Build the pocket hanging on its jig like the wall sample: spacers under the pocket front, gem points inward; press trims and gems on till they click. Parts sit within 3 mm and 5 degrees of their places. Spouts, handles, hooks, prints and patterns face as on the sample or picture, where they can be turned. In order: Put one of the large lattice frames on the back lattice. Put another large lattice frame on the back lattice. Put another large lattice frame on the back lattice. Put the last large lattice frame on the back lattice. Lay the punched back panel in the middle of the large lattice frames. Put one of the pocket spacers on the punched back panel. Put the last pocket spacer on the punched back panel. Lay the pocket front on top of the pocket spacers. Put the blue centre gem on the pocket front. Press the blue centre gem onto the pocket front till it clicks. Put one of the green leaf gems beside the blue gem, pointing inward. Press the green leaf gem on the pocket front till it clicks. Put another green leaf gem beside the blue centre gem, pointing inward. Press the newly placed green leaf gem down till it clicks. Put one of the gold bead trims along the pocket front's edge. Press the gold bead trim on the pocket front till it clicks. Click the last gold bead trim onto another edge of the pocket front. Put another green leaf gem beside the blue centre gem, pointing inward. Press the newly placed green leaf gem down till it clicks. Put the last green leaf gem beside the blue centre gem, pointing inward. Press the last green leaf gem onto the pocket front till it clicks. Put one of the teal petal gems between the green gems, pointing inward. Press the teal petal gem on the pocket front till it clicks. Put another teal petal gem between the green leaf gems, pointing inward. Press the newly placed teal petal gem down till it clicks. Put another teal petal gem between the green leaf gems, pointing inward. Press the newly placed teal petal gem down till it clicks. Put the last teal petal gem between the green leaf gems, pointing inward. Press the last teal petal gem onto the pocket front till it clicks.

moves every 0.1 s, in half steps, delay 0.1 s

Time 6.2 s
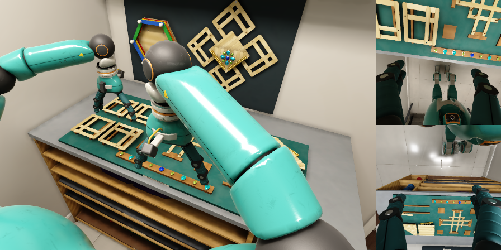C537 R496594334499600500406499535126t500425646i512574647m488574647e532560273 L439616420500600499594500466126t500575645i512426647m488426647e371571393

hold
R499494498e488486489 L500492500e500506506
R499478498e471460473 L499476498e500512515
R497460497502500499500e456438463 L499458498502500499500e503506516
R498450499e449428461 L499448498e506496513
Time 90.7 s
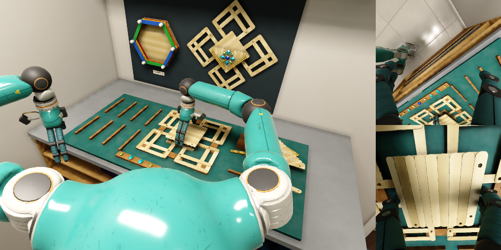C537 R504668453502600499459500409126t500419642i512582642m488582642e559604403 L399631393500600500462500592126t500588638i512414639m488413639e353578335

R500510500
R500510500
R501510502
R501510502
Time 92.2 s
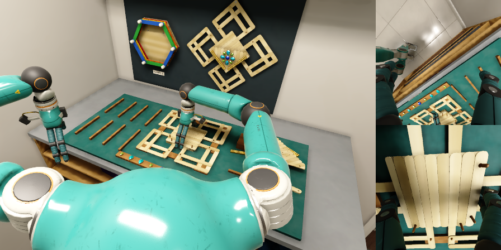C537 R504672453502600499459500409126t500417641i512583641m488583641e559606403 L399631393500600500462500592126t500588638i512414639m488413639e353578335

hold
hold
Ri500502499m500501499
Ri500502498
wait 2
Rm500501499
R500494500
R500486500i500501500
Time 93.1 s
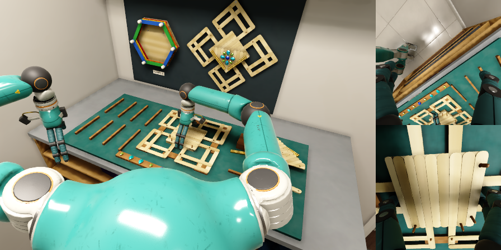C537 R504673453502600499459500409126t500415639i512586638m488585639e559606403 L399631393500600500462500592126t500588638i512414639m488413639e353578335

R500474500m500501500
R500458500t500499499i500499501m500500501
R499446498t500498499e502466499
R499442498
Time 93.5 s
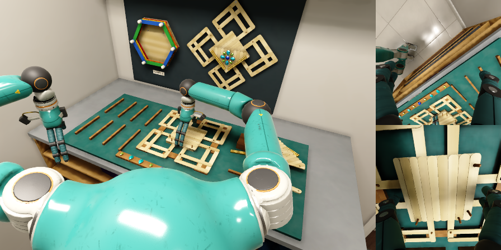C537 R504667453502600500459500409126t500415639i512587638m488587639e560604403 L399631393500600500462500592126t500588638i512414639m488413639e353578335

R500450500
R500466500
R500480500
R500492500
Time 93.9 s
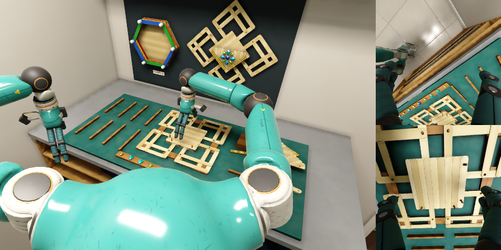C537 R504656453502600500459500409126t500413638i512586639m488586639e560598403 L399631393500600500462500592126t500588638i512414639m488413639e353578335

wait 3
Rt500501501i500499501m500499501
Rt500505503i500495503m500495503
Rt500509506i500491506m500491506
Rt500510506i500490506m500489506
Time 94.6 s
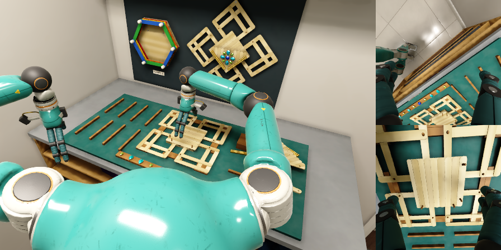C537 R504655453502600499459500409126t500414639i512585640m488585640e559597403 L399631393500600500462500592126t500588638i512414639m488413639e353578335

Rt500508505i500492505
hold
hold
hold
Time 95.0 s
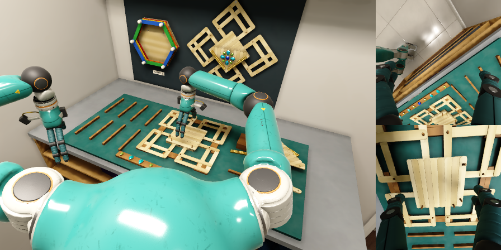C537 R504655453502600499459500409126t500424645i512576645m488575646e559597403 L399631393500600500462500592126t500588638i512414639m488413639e353578335

R500490500
R504480500500504500500t500504500i500495501m500494501
R523478503500518500500t500512500i500487501m500487501
R545484505500536500500i500488500m500487500
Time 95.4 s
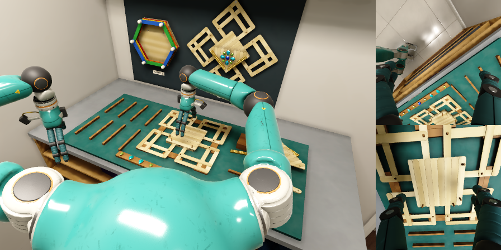C537 R504653453502600499458500409126t500426646i512574646m488573646e560596403 L399631393500600500462500592126t500588638i512414639m488413639e353578335

R570496508500558500500t500510499i500490499m500489499
R588506509501576502500t500507499i500490499m500490499e564496482
R590508508499582503500t500506500i500489500m500488500e561498481
R586508508499584503500t500506500i500488500m500487500e556498479
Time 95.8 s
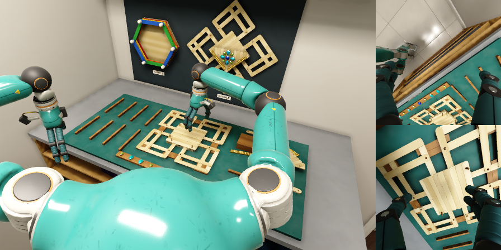C537 R518652454501600500425501434102t500439646i512559647m488558646e570595401 L399631393500600500462500592126t500588638i512414639m488413639e353578335

R579508508500586500500t500506500i500488499m500487497
R576508510500586500500t500507500i500488495m500488492
R573508509501586502500t500508500i500488490m500487486
R570508508501584502500t500509499i500487485m500488487
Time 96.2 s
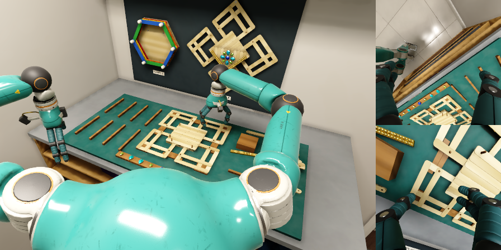C537 R536654456501600500400501492080t500446646i512544645m488542644e581595396 L399631393500600500462500592126t500588638i512414639m488413639e353578335

R570506506500584500500t500509496i500489488m500489491
R570508508500586500500t500510492i500490493m500489496e526494485
R570508508500586500500t500510489i500490498m500491499
R570506508500584500500t500512487i500495500m500495500
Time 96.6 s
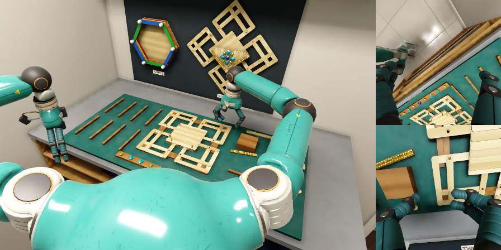C537 R552656458501600500415500553054t500458642i512529631m488528631e588595392 L399631393500600500462500592126t500588638i512414639m488413639e353578335

R575508508500586500500t500510491i500495500m500497500
R577508509500586500500t500508495
R579508508500584500500t500506499
R584508509500584500500t500506500e512498493
